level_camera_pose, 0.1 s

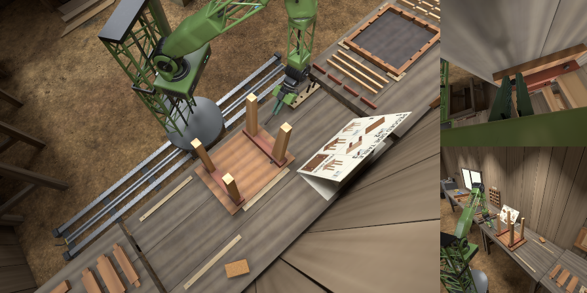R 145 1094 605, -43 72 -54, 68 -12 -72, 10. Base. Camera 1157, -12 92 37, 99 13 0
R536774401457572446568488428010 B500500500

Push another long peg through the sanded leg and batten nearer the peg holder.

R532776399445562444567493426000
